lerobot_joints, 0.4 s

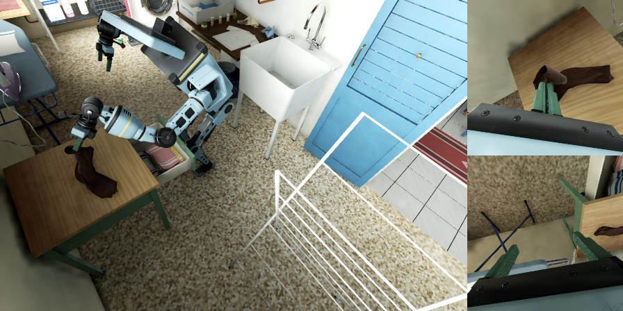R joints 117 76 -52 140 91 -100 62, 406 -316 962, 41 0 -91, 0 100 0, 110. L joints 105 20 -38 81 34 -98 168, 725 203 957, 61 1 -79, -54 -73 -42, 2. Torso joints 291. Base. Camera 645 1052 1806, -43 -40 -81, -77 62 10
{"right_j1.pos": 117.2, "right_j2.pos": 75.7, "right_j3.pos": -52.1, "right_j4.pos": 140.0, "right_j5.pos": 90.8, "right_j6.pos": -100.1, "right_j7.pos": 61.9, "right_grip.pos": 100, "left_j1.pos": 105.3, "left_j2.pos": 19.9, "left_j3.pos": -38.1, "left_j4.pos": 80.8, "left_j5.pos": 34.1, "left_j6.pos": -97.6, "left_j7.pos": 168.4, "left_grip.pos": 2, "t1.pos": 291.3, "forward.pos": 0.0, "left.pos": 0.0, "turn_left.pos": 0.0}

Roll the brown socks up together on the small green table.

{"right_j1.pos": 117.0, "right_j2.pos": 75.8, "right_j3.pos": -52.2, "right_j4.pos": 140.1, "right_j5.pos": 90.6, "right_j6.pos": -99.9, "right_j7.pos": 61.9, "right_grip.pos": 100, "left_j1.pos": 100.1, "left_j2.pos": 11.5, "left_j3.pos": -26.5, "left_j4.pos": 80.2, "left_j5.pos": 21.7, "left_j6.pos": -102.1, "left_j7.pos": 173.0, "left_grip.pos": 3, "t1.pos": 292.3, "forward.pos": 0.0, "left.pos": 0.0, "turn_left.pos": 0.0}
